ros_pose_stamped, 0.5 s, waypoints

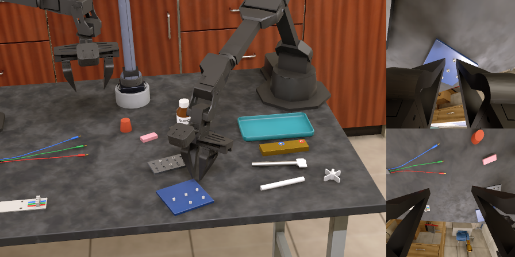R 269 -113 993, 1 -3 -100, -5 100 -3, 66. L 476 112 842, 17 -16 -97, 66 75 0, 17. Camera 1692 -71 1690, -85 12 -51, 16 99 -3
right_pose: {position: {x: 0.2690, y: -0.1131, z: 0.9935}, orientation: {x: -0.024, y: 1.000, z: -0.013, w: 0.003}}
right_gripper: {position: 0.0660}
left_pose: {position: {x: 0.4763, y: 0.1116, z: 0.8415}, orientation: {x: 0.351, y: 0.929, z: -0.044, w: 0.111}}
left_gripper: {position: 0.0169}

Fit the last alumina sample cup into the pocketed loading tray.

right_pose: {position: {x: 0.2690, y: -0.1130, z: 0.9935}, orientation: {x: -0.025, y: 1.000, z: -0.013, w: 0.002}}
left_pose: {position: {x: 0.4857, y: 0.1105, z: 0.8361}, orientation: {x: 0.341, y: 0.930, z: -0.051, w: 0.127}}
